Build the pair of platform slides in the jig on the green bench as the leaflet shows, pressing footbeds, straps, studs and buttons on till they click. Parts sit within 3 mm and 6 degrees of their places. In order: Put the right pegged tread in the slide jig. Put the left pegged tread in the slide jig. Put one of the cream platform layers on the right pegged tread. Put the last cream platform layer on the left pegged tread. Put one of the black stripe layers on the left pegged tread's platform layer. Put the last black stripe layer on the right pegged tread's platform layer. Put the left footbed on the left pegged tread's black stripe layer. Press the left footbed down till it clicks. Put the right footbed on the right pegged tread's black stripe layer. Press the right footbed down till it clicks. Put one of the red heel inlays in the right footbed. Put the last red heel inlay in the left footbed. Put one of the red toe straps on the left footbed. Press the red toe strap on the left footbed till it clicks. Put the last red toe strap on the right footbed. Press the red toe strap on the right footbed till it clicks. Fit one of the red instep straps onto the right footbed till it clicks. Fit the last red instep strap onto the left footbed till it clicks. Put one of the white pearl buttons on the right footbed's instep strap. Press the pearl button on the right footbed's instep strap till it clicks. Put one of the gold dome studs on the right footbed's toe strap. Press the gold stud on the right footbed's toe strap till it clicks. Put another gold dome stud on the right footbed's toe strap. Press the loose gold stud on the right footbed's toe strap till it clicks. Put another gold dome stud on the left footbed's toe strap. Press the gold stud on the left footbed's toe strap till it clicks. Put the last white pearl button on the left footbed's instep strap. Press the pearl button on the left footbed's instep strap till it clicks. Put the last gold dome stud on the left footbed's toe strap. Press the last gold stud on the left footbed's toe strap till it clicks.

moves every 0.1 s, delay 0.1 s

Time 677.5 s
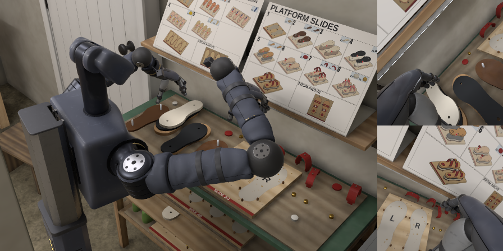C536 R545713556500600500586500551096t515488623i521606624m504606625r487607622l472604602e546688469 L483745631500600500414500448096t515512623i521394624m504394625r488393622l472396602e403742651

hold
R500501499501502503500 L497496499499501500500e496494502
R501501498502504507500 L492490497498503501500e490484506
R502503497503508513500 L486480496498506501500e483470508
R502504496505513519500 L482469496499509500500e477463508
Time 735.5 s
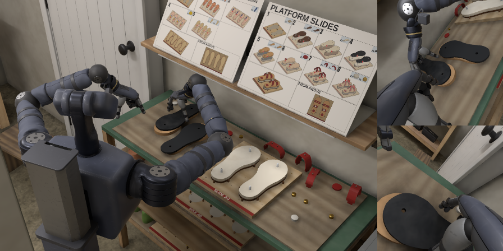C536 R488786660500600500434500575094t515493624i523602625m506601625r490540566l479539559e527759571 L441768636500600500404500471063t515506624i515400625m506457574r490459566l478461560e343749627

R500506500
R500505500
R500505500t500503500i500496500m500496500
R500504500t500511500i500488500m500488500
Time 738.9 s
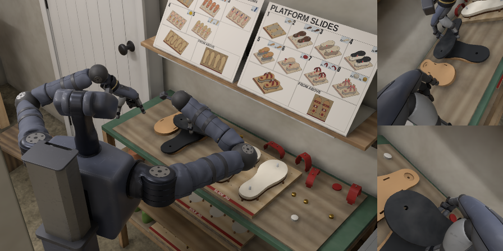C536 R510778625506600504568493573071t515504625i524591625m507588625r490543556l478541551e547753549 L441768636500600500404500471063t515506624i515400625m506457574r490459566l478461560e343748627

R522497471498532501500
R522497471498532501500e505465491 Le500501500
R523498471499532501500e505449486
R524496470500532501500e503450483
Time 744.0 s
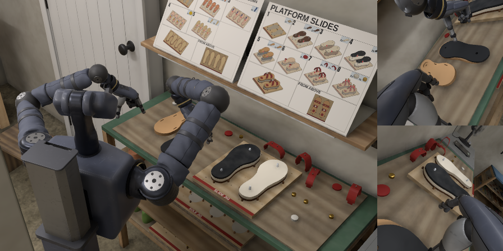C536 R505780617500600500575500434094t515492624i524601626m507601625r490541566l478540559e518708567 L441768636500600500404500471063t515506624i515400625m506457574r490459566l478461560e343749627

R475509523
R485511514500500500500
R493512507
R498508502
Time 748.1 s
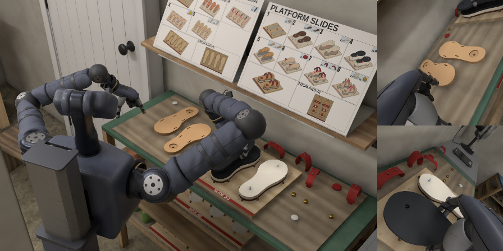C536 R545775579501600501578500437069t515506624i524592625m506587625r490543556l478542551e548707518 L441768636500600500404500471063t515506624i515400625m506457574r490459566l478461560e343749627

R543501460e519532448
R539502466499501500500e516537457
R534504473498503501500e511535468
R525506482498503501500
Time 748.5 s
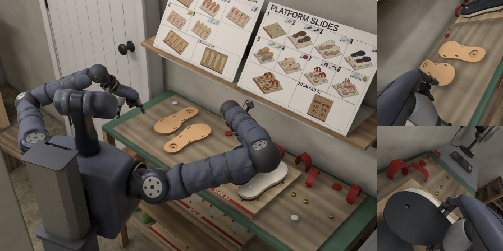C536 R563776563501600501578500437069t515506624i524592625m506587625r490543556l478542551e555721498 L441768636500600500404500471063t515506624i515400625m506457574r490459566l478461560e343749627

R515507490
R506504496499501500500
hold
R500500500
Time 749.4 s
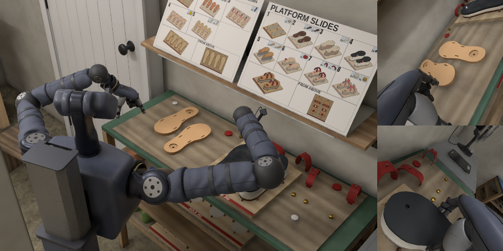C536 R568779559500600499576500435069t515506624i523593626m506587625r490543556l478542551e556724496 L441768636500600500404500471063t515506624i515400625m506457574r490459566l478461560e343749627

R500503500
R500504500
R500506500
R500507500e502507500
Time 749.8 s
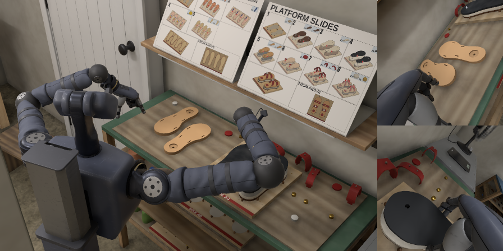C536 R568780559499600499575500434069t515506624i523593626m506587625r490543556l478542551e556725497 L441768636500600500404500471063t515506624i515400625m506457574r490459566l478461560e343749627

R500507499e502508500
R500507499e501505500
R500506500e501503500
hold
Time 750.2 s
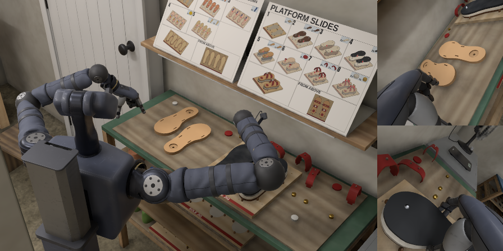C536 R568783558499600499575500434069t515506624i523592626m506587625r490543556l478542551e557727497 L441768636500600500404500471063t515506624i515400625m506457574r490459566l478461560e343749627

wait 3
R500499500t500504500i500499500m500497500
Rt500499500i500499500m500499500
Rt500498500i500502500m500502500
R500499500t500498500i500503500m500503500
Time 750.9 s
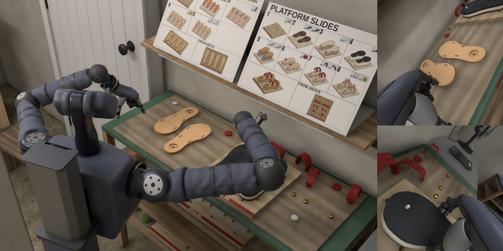C536 R568784558499600499575500434072t515504624i523593625m506588626r490543556l478542551e557727497 L441768636500600500404500471063t515506624i515400625m506457574r490459566l478461560e343749627

Rt500497500i500505500m500504500
R500498500t500492500i500508500m500509500r500499502l500499501
R498492501500498500500t500490500i500507500m500510500r500497503l500498505
R496486503500495500500t501496500i500500499m500505500r500498506l500499504
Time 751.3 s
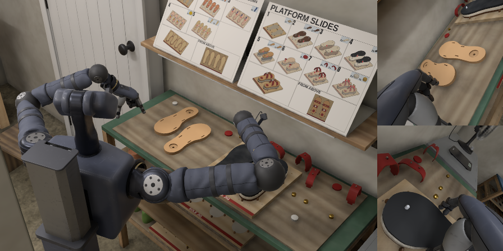C536 R568782559499600499576500435088t514496624i524602625m506597626r490541558l478540552e557727497 L441768636500600500404500471063t515506624i515400625m506457574r490459566l478461560e343749627

R491485508499488500500t501496500i500499500m500505500r500499504l501498504
R486486512498481500500l501499504
R480489518498475500500r500500502l501499504
R476493522499471500500r500500502l500501503
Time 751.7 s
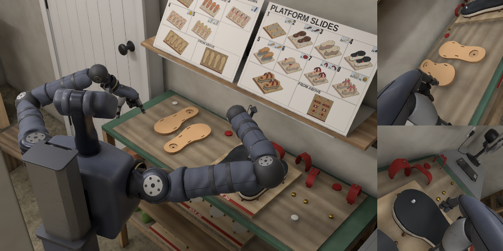C536 R562776564500600496590499457094t515492624i524601625m507601626r490540562l479539558e556724498 L441768636500600500404500471063t515506624i515400625m506457574r490459566l478461560e343749627

R475497524499469500500r500500502l500500502e497489507
R475498525499468500500r500500502
R474499526499468500500r500500502
R474500527499469500500r500500502
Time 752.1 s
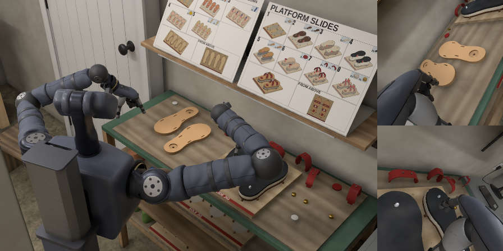C536 R551775575502600495600498503095t515492624i524601625m507601626r490540565l478539560e555721502 L441768636500600500404500471063t515506624i515400625m506457574r490459566l478461560e343749627

R474501527499469500500e501501510
R473501527499469500500
R474501526499469501500
R474501526499469500500
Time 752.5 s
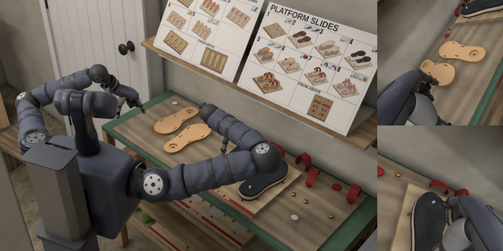C536 R540776587505600493588499548095t515492624i524601625m507601626r490540566l478539560e555720507 L441768636500600500404500471063t515506624i515400625m506457574r490459566l478461560e343749627

R474501526500469500500
R474501526500469500500
R475500526500469500500e498497509
R474501526500469500500e498496511
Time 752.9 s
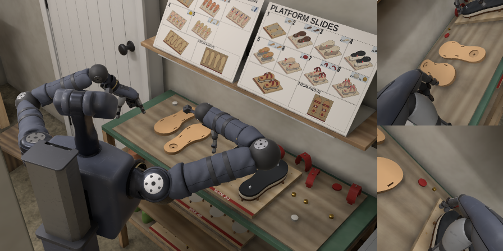C536 R529776598509599495556499583095t515492624i524601625m507601626r490540566l478539560e554719511 L441768636500600500404500471063t515506624i515400625m506457574r490459566l478461560e343749627

R474501526500469500500e498497512
R474502526500469500500
R475502526500469499500
R475502527500469499500
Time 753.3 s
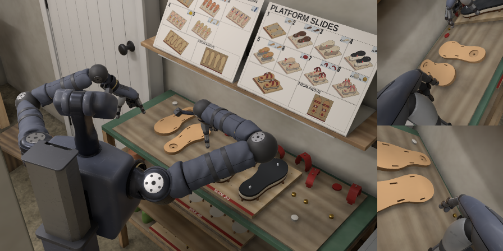C536 R518777610512599499512500599095t515492624i524601625m507601626r490540566l478539560e553718518 L441768636500600500404500471063t515506624i515400625m506457574r490459566l478461560e343749627

R475502526500469500500
R475502526500469500500e495501523
R475503526501469500500e494502525
R476504525501470500500
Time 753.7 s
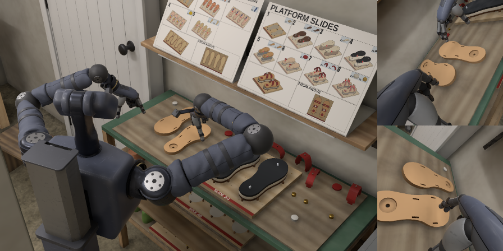C536 R506778621513599504465500594095t515492624i524601625m507601626r490540566l478539560e551718529 L441768636500600500404500471063t515506624i515400625m506457574r490459566l478461560e343749627

R480506522501474500500
R484509518501479500500
R489512511501487500500
R494513506500493500500
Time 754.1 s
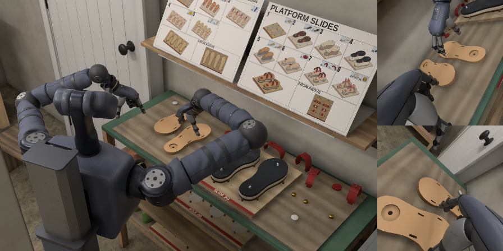C536 R499781629511599509438500578095t515492624i524601625m507601626r490540566l478539560e549723539 L441768636500600500404500471063t515506624i515400625m506457574r490459566l478461560e343749627

R498508502500497500500
hold
hold
R500506499
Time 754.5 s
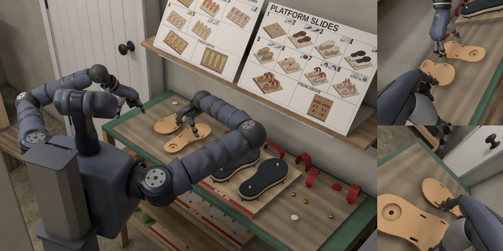C536 R498784630511599509436500577095t515492624i524601625m507601626r490540566l478539560e549724540 L441768636500600500404500471063t515506624i515400625m506457574r490459566l478461560e343749627

R499513499500499500500
R498516499
R498514499500499500500e500503502
R499512499e500502501
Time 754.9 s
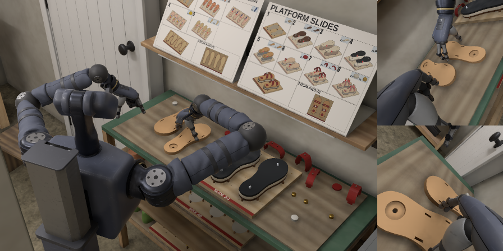C536 R498790629511599509435500576095t515492624i524601625m507601626r490540566l478539560e549726541 L441768636500600500404500471063t515506624i515400625m506457574r490459566l478461560e343749627

R500509499t500504500i500496500m500497500e500502501
R500506500t500512500i500488500m500489500
R500503500
Rt500504500i500498500m500500499
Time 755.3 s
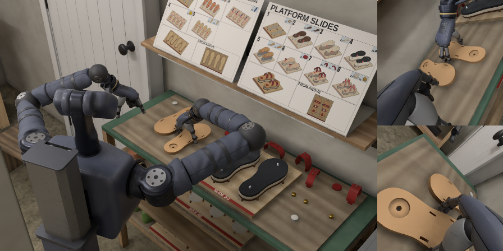C536 R498792629511599509435500576078t516500624i523591626m507595626r490540566l478539560e549727541 L441768636500600500404500471063t515506624i515400625m506457574r490459566l478461560e343749627

Rt500504501i500502500m500499500r500500499
Rt500513502i500498501m500495500r500500497l501501498
R500500500t500521501i499492501m500490500
Rr500500497l501501497
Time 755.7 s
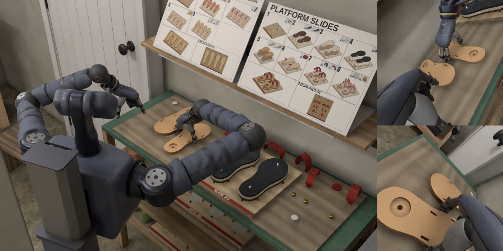C536 R498792629511599509435500576075t515503625i523591626m507596625r490540564l479539558e549727541 L441768636500600500404500471063t515506624i515400625m506457574r490459566l478461560e343749627

Rt500519499i500492500m500488499r500500497
Rl500500498
Ri500492500m500488499r500500497l500500498
Rt501519499i499491500m499487499l500500498
Rm499487499r500501497l500501498
hold
R500499500t500515499i500494500m500489500r500501498l500501498
R500497500t500513500i500495500m500491500r500501498l500501498
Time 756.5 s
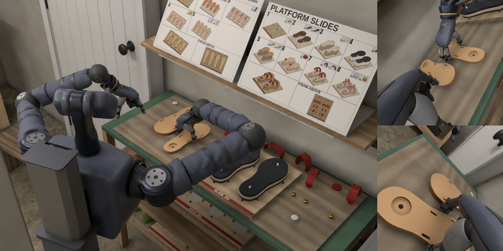C536 R498793629511599509435500576069t516506625i523587626m506592625r490541558l478541553e549727541 L441768636500600500404500471063t515506624i515400625m506457574r490459566l478461560e343749627

R501491498t500511500i500496500m500492500
R504485495t500510500r499501499l500501498
R510484489i500497500m500493500r499501499
R518485482t499509500
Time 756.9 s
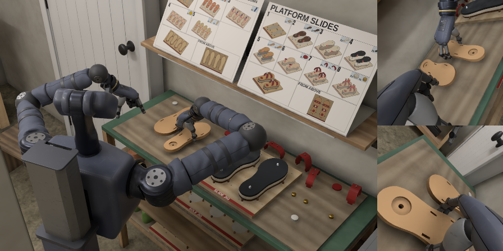C536 R499788628511599509435500576069t516506625i523587626m506592625r490542556l478542551e551726537 L441768636500600500404500471063t515506624i515400625m506457574r490459566l478461560e343749627

R526485473i500498500r500501499e513500463
R533484465501501500500e514502453
R537484460e514508446
R539484458500501500500m500494500e511513445
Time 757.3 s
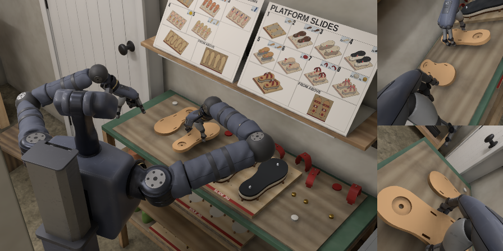C536 R511782615511599511435499576069t515506625i523587626m506592626r490543556l478542550e556728518 L441768636500600500404500471063t515506624i515400625m506457574r490459566l478461560e343749627

R539486459500501500500t500508500e507515446
R538487460500501500500e503517450
R536490460500502500500t500509500i500497500m500493499e500520451
R535494460501502500500e496520454
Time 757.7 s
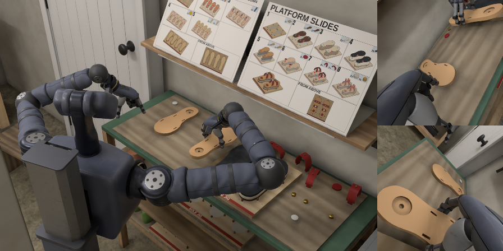C536 R528776597511599512437498577069t515506625i523588626m506592626r490543555l478542550e558736495 L441768636500600500404500471063t515506624i515400625m506457574r490459566l478461560e343749627

R533499467500500500500
R530503475498498500500
R523506485497498500500
R514508493497498499500
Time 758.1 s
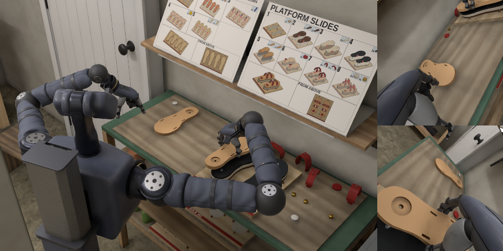C536 R541776584511599512436498577069t515505625i524587626m506592625r490543555l478542550e556742484 L441768636500600500404500471063t515506624i515400625m506457574r490459566l478461560e343749627

R506505497
hold
R500499500499500500500
hold
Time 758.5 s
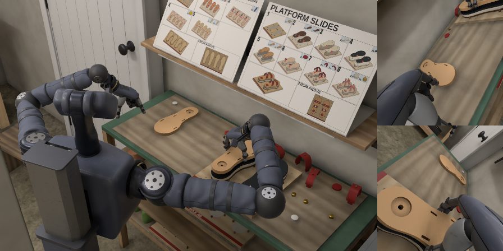C536 R544778583511599510435500576072t515504625i524588626m506593625r490543555l478542550e556742484 L441768636500600500404500471063t515506624i515400625m506457574r490459566l478461560e343749627

R500500500500500500500
R500500500
R499500500501500499500
R498501500502500498500
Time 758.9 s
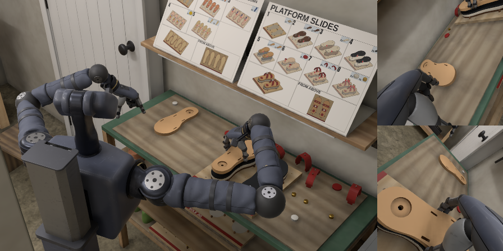C536 R544778583511599509435500576074t515502625i524589626m506594625r490543555l478542550e556742484 L441768636500600500404500471063t515506624i515400625m506457574r490459566l478461560e343749627

R499502499
R500503499
R500504500
R499504500
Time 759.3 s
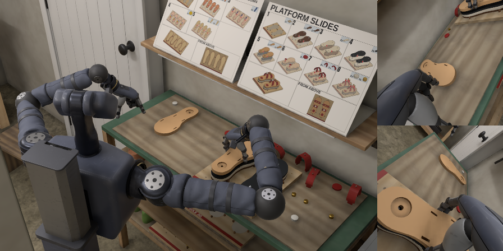C536 R543779583513599511435500576075t515502625i524589626m506594625r490543555l478542550e556742483 L441768636500600500404500471063t515506624i515400625m506457574r490459566l478461560e343749627

R499504500
R500504500
R500503500
hold
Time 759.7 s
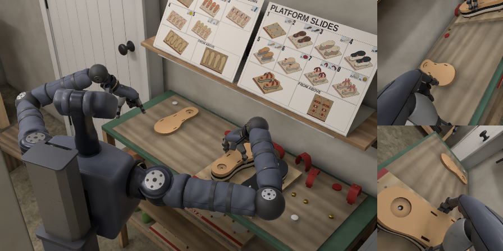C536 R543781583513599511435500576075t516502625i524589626m507594625r490543555l478542550e556743483 L441768636500600500404500471063t515506624i515400625m506457574r490459566l478461560e343749627

hold
Rt499510500i500497500m500494500
Rt500503500i500499500m500498500
Rt500499500i500501500m500501500
R500498500500501500500t500498500i500502500m500502500
R499492499500504500500t500497500i500503500m500503500
R497486499499507501500t500496500i500504500m500504500
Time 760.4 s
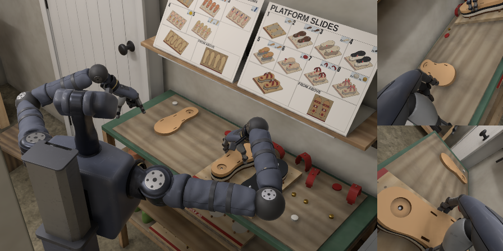C536 R543779583513599511437500578080t516499624i524591626m507596625r490543555l478542550e556743483 L441768636500600500404500471063t515506624i515400625m506457574r490459566l478461560e343749627

R494484498498515502500t500495500i500509500m500505500r500499504l500498504
R494485498498523503500m500503500l501497504
R498489499498530504500t499497500r500498507l500499504
R502495499499535505500r500499503l500500502
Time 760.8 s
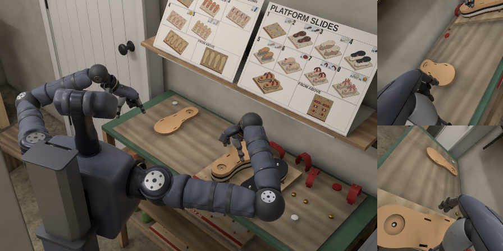C536 R541773582511599504465500594092t515494624i524600626m507601625r490541560l478540554e555743481 L441768636500600500404500471063t515506624i515400625m506457574r490459566l478461560e343749627

R503499500500538506500l500500502
R503501500500538506500r500500502
R503502501500534505500l501500502
R502503501501529504500
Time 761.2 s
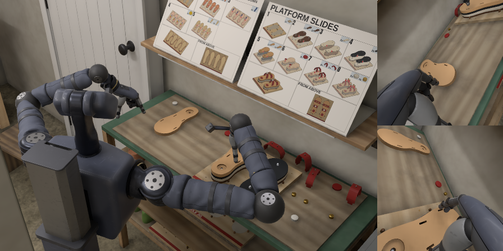C536 R543774582504600500519499598093t515493624i524600626m507601625r490541563l478540556e555743481 L441768636500600500404500471063t515506624i515400625m506457574r490459566l478461560e343749627

R501507500501521503500r500500502l500500502
R501510499500513502500r500500502l500500502
R501510499500506501500
R500509500r500500501
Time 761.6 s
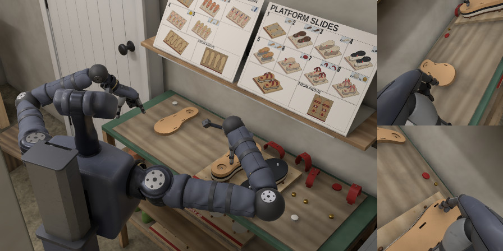C536 R543777581500600500540500592093t515493624i524600626m507601625r490541565l478540559e555743482 L441768636500600500404500471063t515506624i515400625m506457574r490459566l478461560e343749627

R500510500l501499501
R499511500
R500515500
R500519499t501501500
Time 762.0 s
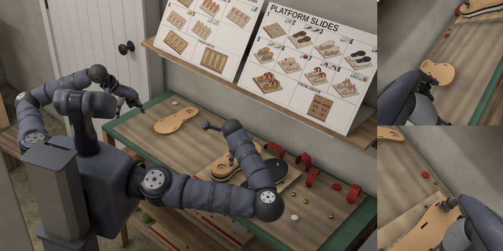C536 R543778582501600502540498592094t514491624i524600626m506600624r490541566l479539560e555743482 L440768636500600500404500471063t515506624i515400625m506457574r490459566l478461560e343749627

R500519499
R500518498t502504501m501502502
R501512498
R501506498t503505501
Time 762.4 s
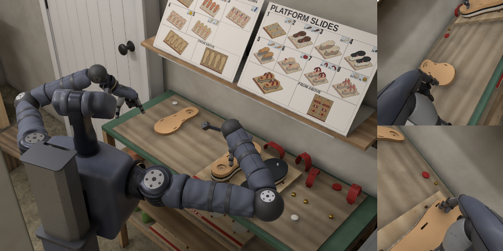C536 R543778582501600501540498592094t514491624i524600626m506600624r490541566l479539560e555743482 L440768636500600500404500471063t515506624i515400625m506457574r490459566l478461560e343749627

R501501499m501502502
R500497499t502504501
R500497500
Rt500499500
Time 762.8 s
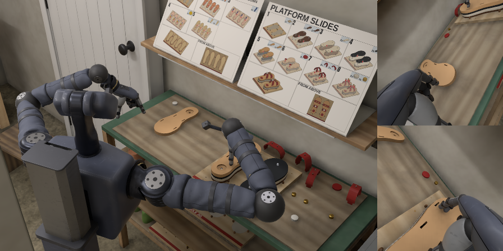C536 R543778582501600501540499592090t516496625i524600626m507602626r490541566l479539560e555743482 L441768636500600500404500471063t515506624i515400625m506457574r490459566l478461560e343749627

Rt499498500m500499499
hold
R500499500t499499500
R498493502500499500500
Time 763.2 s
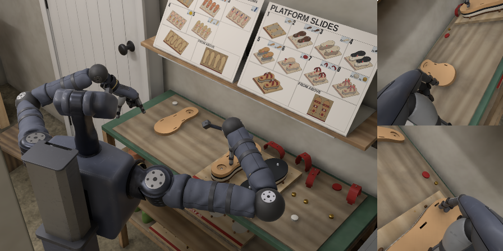C536 R543777582500600500540499592092t515494625i524600626m507601625r490541566l479539560e556743482 L441768636500600500404500471063t515506624i515400625m506457574r490459566l478461560e343749627

R496487505500498500500t500499500i500501500m500501500
R491488512500495500500
R486493519500492500500
R479498529500488500500
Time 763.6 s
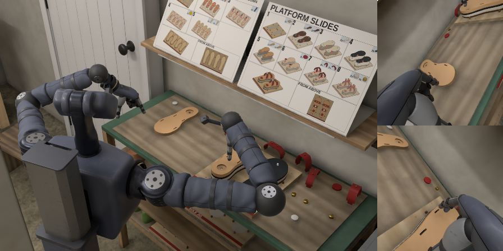C536 R539773586500600500533499594094t515493625i524601626m507601625r490541566l479539560e557740488 L441768636500600500404500471063t515506624i515400625m506457574r490459566l478461560e343749627

R473502537501484500500
R470506541501482500500
R468507543502481500500e501487542
R467508544502480500500e498488545
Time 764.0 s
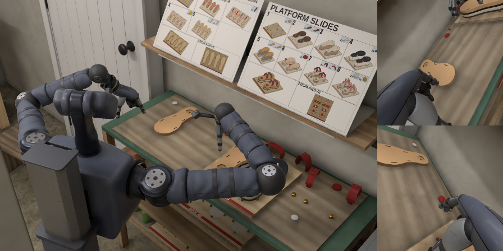C536 R527775604500600501507499600094t515493625i524601626m507601625r490541566l479539560e558734506 L441768636500600500404500471063t515506624i515400625m506457574r490459566l478461560e343749627

R467509543503481500500e495491546
R467510543503481500500e493497547
R467509543503481500500e491499546
R467509543502481500500
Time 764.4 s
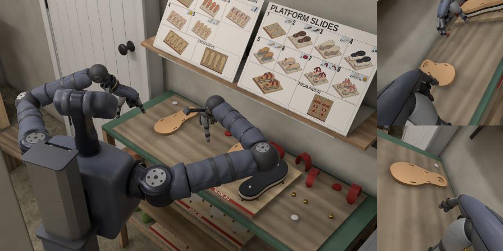C536 R512779623500600504478496598094t515493625i524601626m507601625r490541566l479539560e555731526 L441768636500600500404500471063t515506624i515400625m506457574r490459566l478461560e343749627

R467509543502480500500
R467510543502480501500
R469510543502480501500
R470507543501480501500
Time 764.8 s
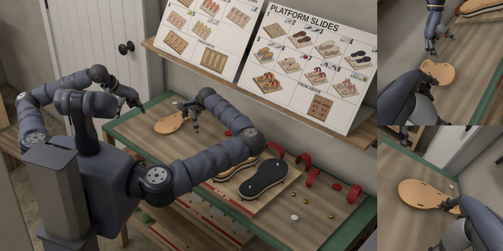C536 R498783642497600505450494587094t515493625i524601626m507601625r490541566l479539560e547735547 L441768636500600500404500471063t515506624i515400625m506457574r490459566l478461560e343749627

R471503541499480500500
R474499535498483498500e464506545
R478497529498487497500e465498536
R485498519498491497500e473498524
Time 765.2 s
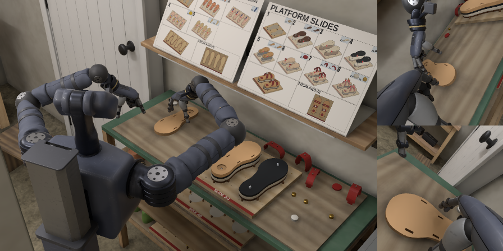C536 R487783657498600501430498571094t515493625i524601626m507601625r490541566l479539560e533738567 L441768636500600500404500471063t515506624i515400625m506457574r490459566l478461560e343749627

R492501511499494498500
R497502505
hold
hold
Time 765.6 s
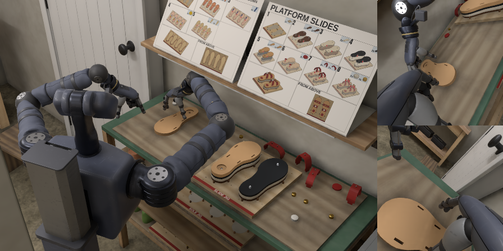C536 R485783660500600500426500567094t515493625i524601626m507601625r490541566l479539560e528739571 L441768636500600500404500471063t515506624i515400625m506457574r490459566l478461560e343749627

hold
hold
R499501498500499500500
R498503497
R498506497500498500500
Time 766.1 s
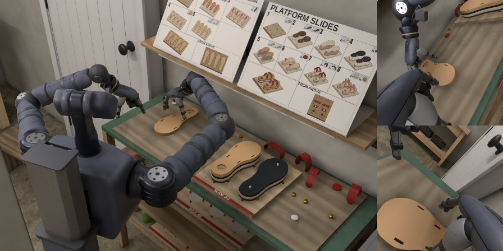C536 R484784660500600500426500567094t515493625i524601626m507601625r490541566l479539560e528739570 L441768636500600500404500471063t515506624i515400625m506457574r490459566l478461560e343749627

R499509497
R499511498
R499513499
R499513500
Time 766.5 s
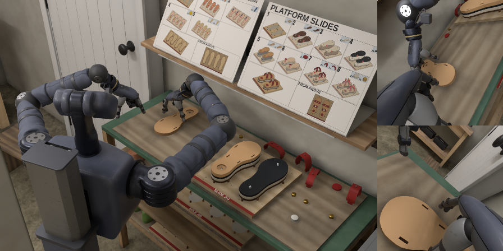C536 R484788659500600500425500566094t515493625i524601626m507601625r490541566l479539560e529742570 L441768636500600500404500471063t515506624i515400625m506457574r490459566l478461560e343749627

R500511500t500503500i500496500m500496500
R500508500t500511500i500489500m500488500
R500505500i500489500
Rt500503500i500501500m499500500
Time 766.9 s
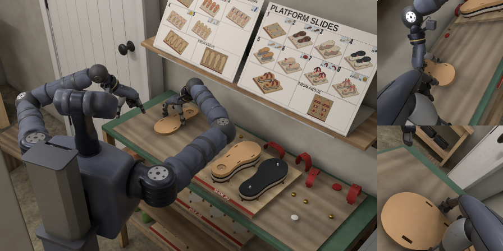C536 R484792659500600500425500566080t515499625i524594626m507594625r490541566l479539560e529744570 L441768636500600500404500471063t515506624i515400625m506457574r490459566l478461560e343749627

Rt500504501i500500501m500502500r500500499l500500499
Rt500513502i499495501m500498500r500500497l500500498
Rt500521501i499490501m500491499l501500497
Rr500500497
